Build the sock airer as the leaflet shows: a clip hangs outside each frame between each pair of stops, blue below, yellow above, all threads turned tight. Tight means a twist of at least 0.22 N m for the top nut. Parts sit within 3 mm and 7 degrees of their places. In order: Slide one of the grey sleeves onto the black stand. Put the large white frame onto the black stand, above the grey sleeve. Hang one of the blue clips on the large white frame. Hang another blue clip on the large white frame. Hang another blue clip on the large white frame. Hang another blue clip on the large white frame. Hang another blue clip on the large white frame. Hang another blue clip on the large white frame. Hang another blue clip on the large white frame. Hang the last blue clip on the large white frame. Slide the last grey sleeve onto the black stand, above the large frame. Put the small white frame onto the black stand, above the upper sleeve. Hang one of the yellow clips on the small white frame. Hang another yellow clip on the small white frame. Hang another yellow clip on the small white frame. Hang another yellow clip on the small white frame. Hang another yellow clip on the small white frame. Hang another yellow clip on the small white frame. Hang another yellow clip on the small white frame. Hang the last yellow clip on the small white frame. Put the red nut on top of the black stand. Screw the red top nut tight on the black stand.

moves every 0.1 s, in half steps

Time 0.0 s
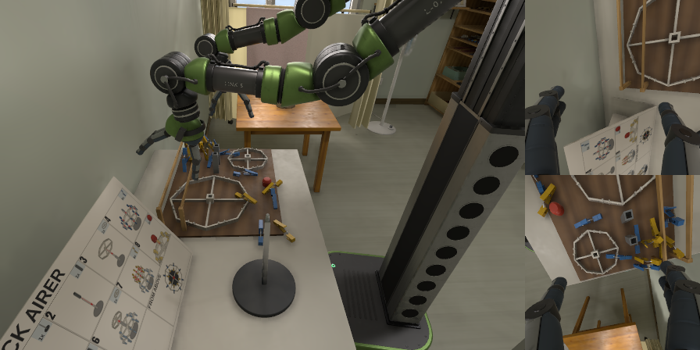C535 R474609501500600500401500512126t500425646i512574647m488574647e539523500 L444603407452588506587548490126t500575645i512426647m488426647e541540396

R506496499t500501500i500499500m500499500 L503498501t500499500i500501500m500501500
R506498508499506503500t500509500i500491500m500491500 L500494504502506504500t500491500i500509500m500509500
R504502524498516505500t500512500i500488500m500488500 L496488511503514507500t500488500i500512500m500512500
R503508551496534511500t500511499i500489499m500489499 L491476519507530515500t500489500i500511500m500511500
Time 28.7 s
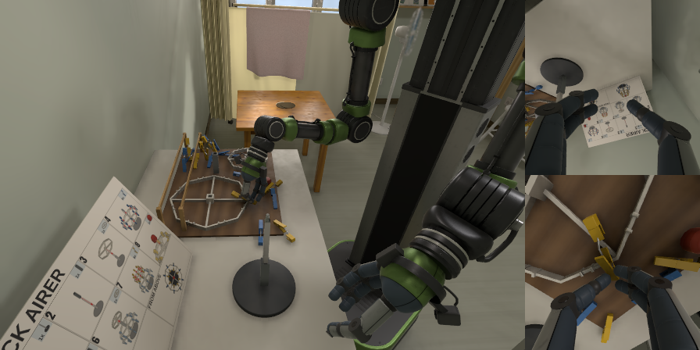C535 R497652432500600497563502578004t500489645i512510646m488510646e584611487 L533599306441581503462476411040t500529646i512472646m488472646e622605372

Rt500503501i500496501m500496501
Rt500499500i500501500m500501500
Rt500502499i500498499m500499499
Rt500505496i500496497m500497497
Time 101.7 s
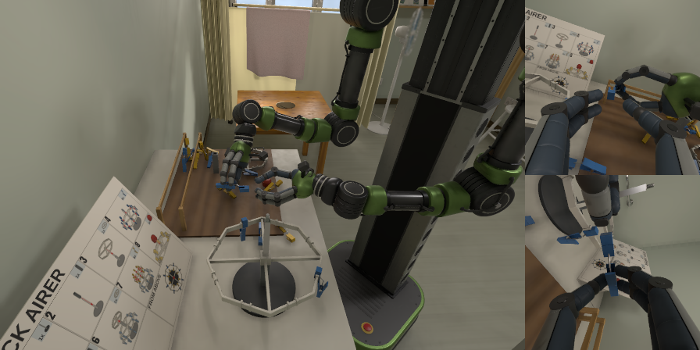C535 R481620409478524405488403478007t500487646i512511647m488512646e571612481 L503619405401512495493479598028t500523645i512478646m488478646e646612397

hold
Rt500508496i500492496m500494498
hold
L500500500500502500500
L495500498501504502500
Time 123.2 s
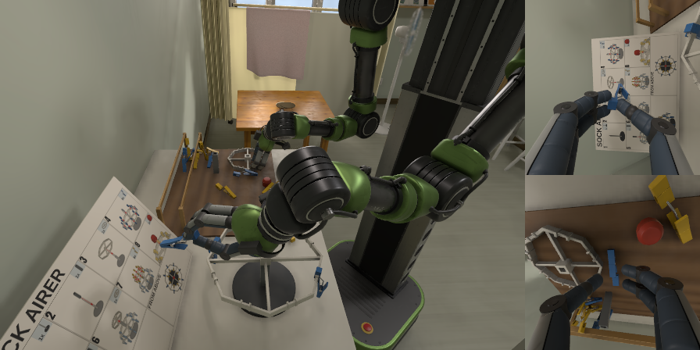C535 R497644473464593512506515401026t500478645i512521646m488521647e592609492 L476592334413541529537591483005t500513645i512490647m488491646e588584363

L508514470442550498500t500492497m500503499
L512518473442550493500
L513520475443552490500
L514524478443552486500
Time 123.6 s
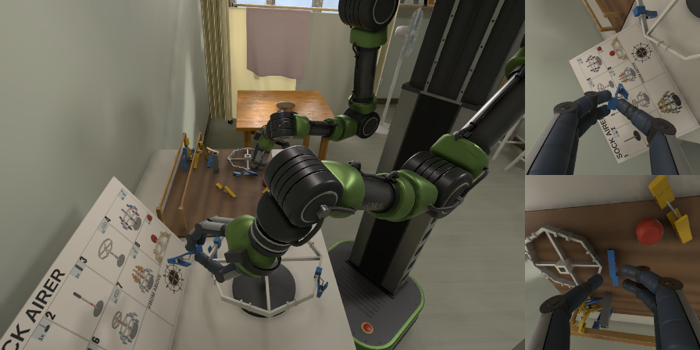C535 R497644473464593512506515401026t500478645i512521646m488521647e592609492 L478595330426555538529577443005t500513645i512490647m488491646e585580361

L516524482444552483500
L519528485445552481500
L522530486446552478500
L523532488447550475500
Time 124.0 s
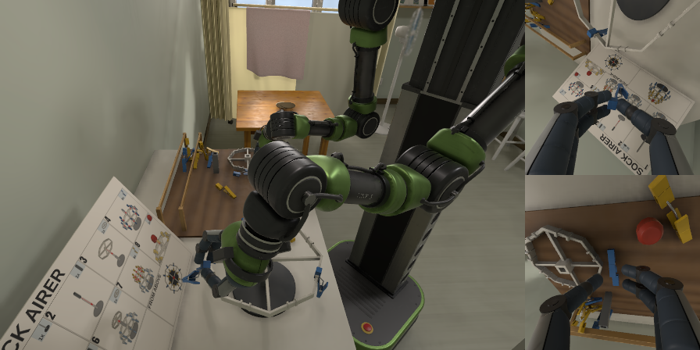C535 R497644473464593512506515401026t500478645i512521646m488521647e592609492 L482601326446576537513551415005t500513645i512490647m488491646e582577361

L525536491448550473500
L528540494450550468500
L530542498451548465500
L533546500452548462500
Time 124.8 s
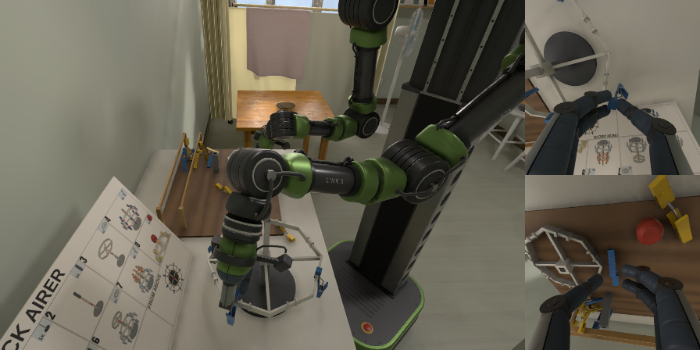C535 R497644473465593512506515401026t500478645i512521646m488521647e592609492 L493619326496600504472503404005t500513645i512490647m488491646e579580371

L524544520485514487500
L513526514
L508512507499502498500
hold
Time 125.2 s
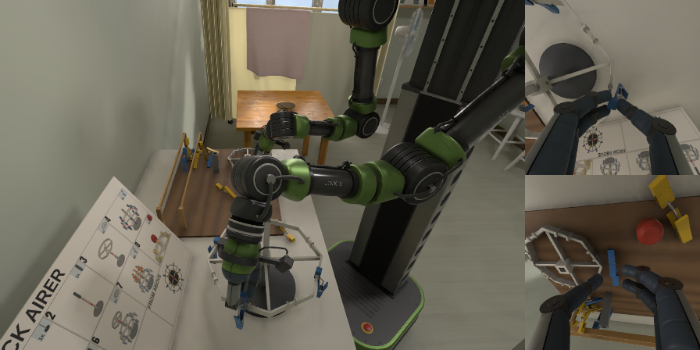C535 R497644473464593512506515401026t500478645i512521646m488521647e592609492 L496624328500600500467500405005t500513645i512490647m488491646e581583374

L503500501
hold
hold
R497506503i500499500m500499500 L503498503500492500500
R493514503498500501500t500504499i500497499m500496499 L505500502500486500500
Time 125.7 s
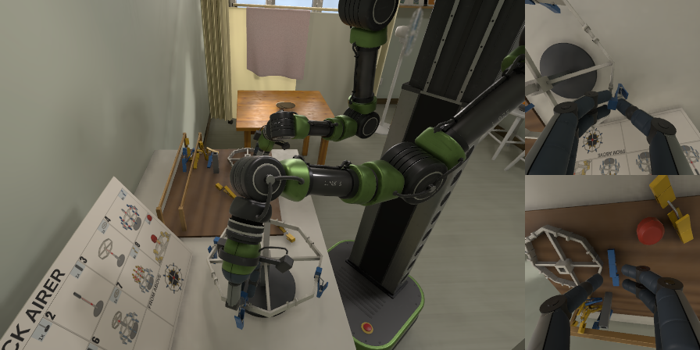C535 R497645473465593512506515401026t500478645i512521646m488521647e592609492 L496624328500600500468500405005t500513645i512490647m488491646e581583374

R485528507t500501500i500499500m500499500 L506504504500482500500
R481538506t500503499i500497499m500497499 L506508504501482502500
R481542506t500501501i500499501m500499501 L504512505501486502500
R485538507t500501500i500499500m500499500 L503516503
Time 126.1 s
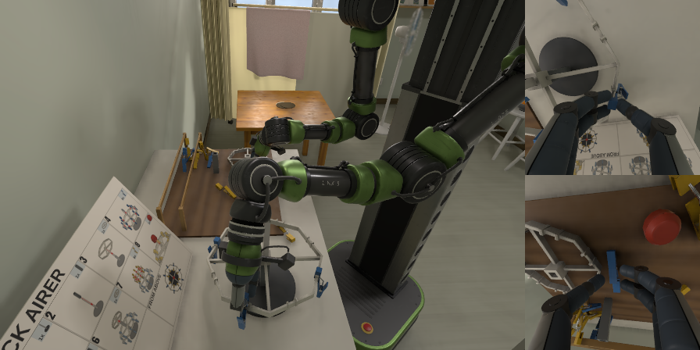C535 R493652474464593512506515401020t500481645i512519646m488518647e591610490 L496626329500600500479500402005t500513645i512490647m488491646e581583374

R491528504t500504499i500497499m500496499 L503520503
R496518502t500500501i500499500m500501500 L503520503
Rt500499501m500501501 L503518503
Ri500501501m500502501 L503512501
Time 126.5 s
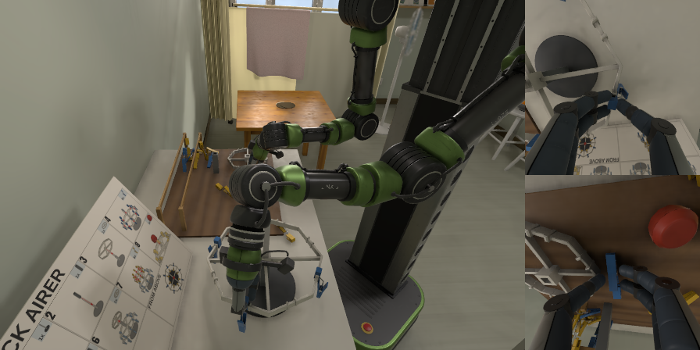C535 R492655475464593512506515401019t500482645i512517646m488517646e591610490 L496629329500600500480500402005t500513645i512490647m488491646e581583375

hold
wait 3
Rt500499500 Lt500493497i500511495
hold
hold
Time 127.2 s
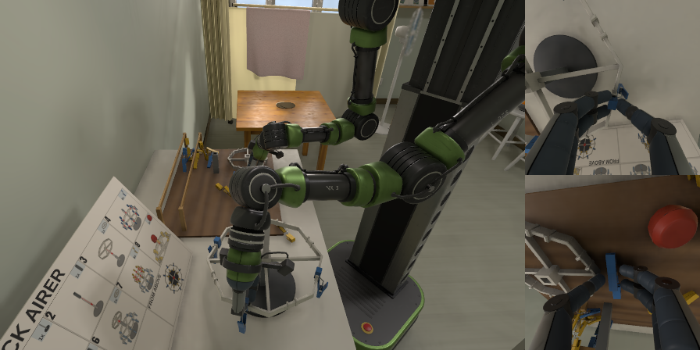C535 R492655475464593512506515401020t500481645i512518647m488518647e591610490 L496630329500600500480500402005t500513645i512490646m488491646e581583375

hold
hold
Rt500498500
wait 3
Rt500499501
hold
hold
Rt500504500i500495500m500494500 Lt500495498i500507497m500502499
Rt500505500 Lt500499500i500502499m500501500
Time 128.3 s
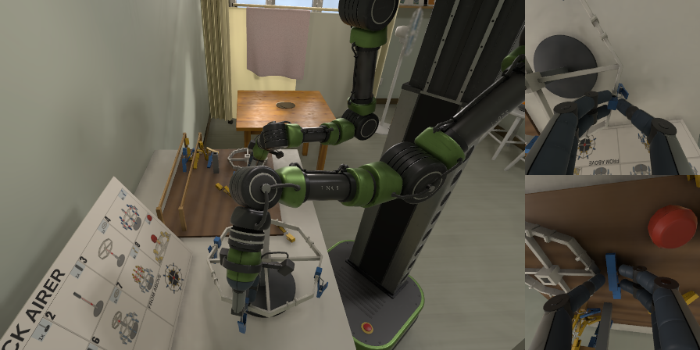C535 R492655475464593512506515401019t500481646i512517647m488517647e591610490 L496630329500600500480500402005t500513645i512490646m488491646e581583375

Rt500505500i500495500m500494500 Lt500501500i500499500m500499500
Rt500505500i500495500m500494500 Lt500502500i500498500m500497500
Rt500505500i500495500m500494500 Lt500503500i500497500m500496500
Rt500502499i500499499m500498499 Lt500504500i500495500m500494500
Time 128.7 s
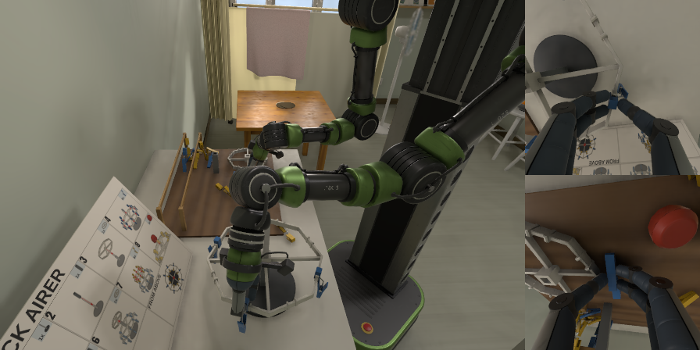C535 R492655475464593512506515401009t500486646i512512647m488511648e591610490 L496630329500600500480500402010t500516645i512488647m488488646e581583375

Rt500505498i500497498m500496498 Lt500508500i500490500m500490500
Rt500508496i500494497m500494497 Lt500506500
Rt500509496i500493497m500493497
hold
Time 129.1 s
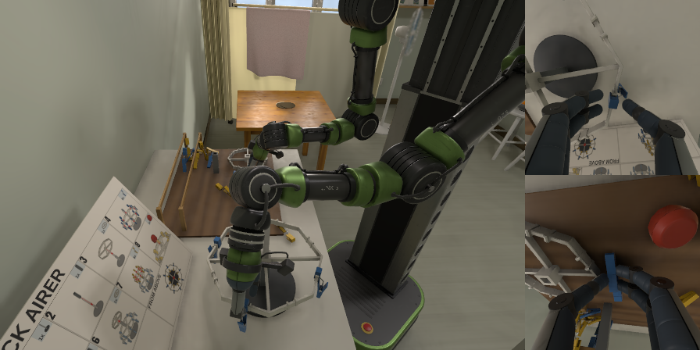C535 R492655475464593512506515401007t500487645i512512646m488510647e591610490 L496630329500600500480500402026t500522646i512479647m488479646e581583375

R503496501i500492497m500493497 L503496501
R501488502 L503486501
R501478502 L502470504
R503460501 L498444516505504502500
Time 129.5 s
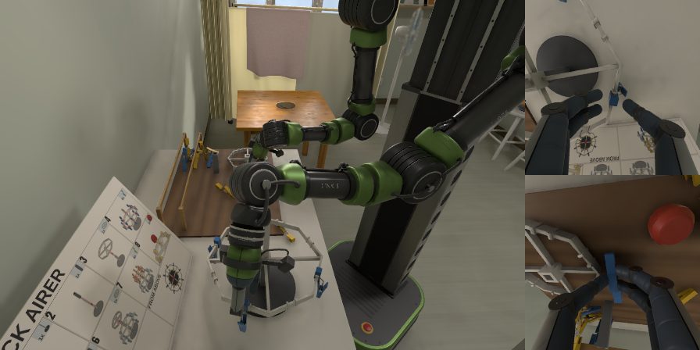C535 R492653475464593511506515401006t500488645i512512646m488510647e591610490 L496627330500600500479500402027t500523646i512478647m488478646e581583375

R502446499 L495422537514508502500
R502436499 L487412569526514504500
R503434497 L483410598536518506500
R508436483504494505500 L481418618543524507500
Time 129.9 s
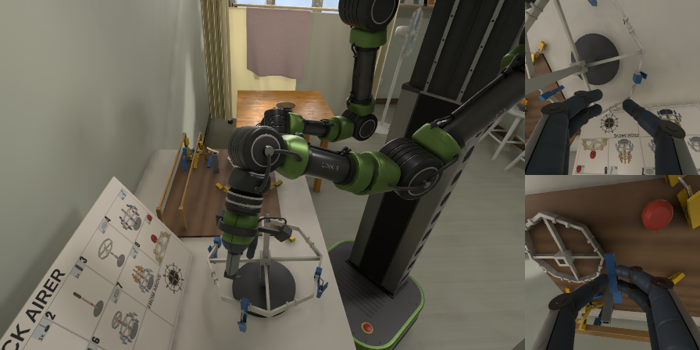C535 R492642474464593511506515401006t500488645i512512646m488510647e589610489 L494613342497599516471514405028t500523646i512478647m488478646e579581375

R514440463509484511500 L481426629548526509500
R525446434517470523500 L485438638551528510500
R534450410524460533500 L490450643552530509500
R541454396524450540500 L498466646554532509500
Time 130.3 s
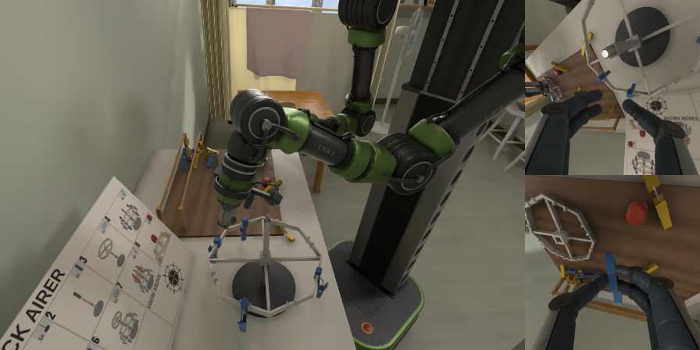C535 R496633463449585514520527406006t500488645i512512646m488510647e590610495 L491602367497590544454538419028t500523646i512478647m488478646e577580378

R542456393521446543500 L504482650555532510500
R540460394516442545500 L509502652558534511500
R537460398512442545500 L514520649558534511500
R537464402509442544500 L522540641558534511500
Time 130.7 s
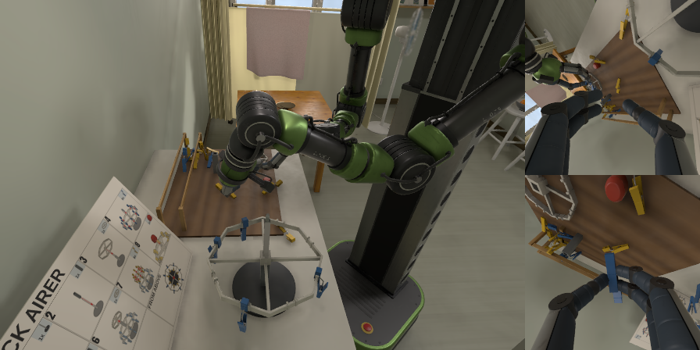C535 R501626447428570503538543418006t500488645i512512646m488510647e586608507 L492602390503574567439555443028t500523646i512478647m488478646e579583381

R533464408505444541500 L525554629555532510500
R528472426502452534500 L525558600545526508500
R520480447500464524500 L520548570533518505500
R513490470499478513500 L513530538
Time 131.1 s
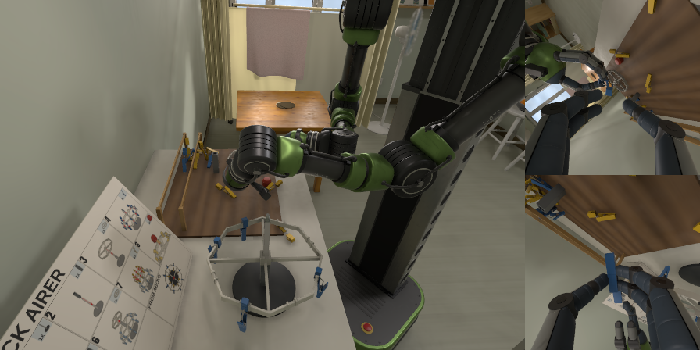C535 R506620432417552481550555433006t500488645i512512646m488510646e582606514 L496611411514552584429564472028t500523646i512478647m488478646e584588385

L507514516510502502500
hold
hold
L504500498500500500500
L504500498498500501500
